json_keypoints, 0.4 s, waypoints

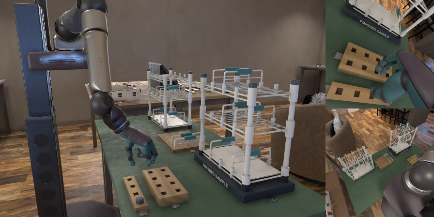R 260 -513 110, 0 0 -100, 97 -25 0, 37, tips 15 21 124, 24 73 125, 7 72 125, -10 40 66, -21 39 59. Base. Camera 83 -1282 481, 31 92 -23, 95 -32 -1
{"arm": {"points": [260.6, -513.9, 229.7, 232.7, -506.2, 109.8, 287.6, -520.6, 109.6], "thumb": [14.6, 20.7, 124.3], "index": [24.2, 72.7, 125.5], "middle": [6.9, 72.2, 125.1], "ring": [-9.8, 40.1, 66.1], "little": [-21.0, 39.2, 59.4]}, "base": [0.0, 0.0, 0.000]}

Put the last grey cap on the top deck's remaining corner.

{"arm": {"points": [230.2, -600.5, 182.2, 203.9, -589.5, 62.2, 255.8, -612.6, 62.2], "thumb": [14.8, 20.8, 124.3], "index": [24.2, 72.8, 125.5], "ring": [-9.8, 40.0, 65.6], "little": [-21.4, 39.2, 58.7]}, "base": [0.0, -0.1, 0.000]}
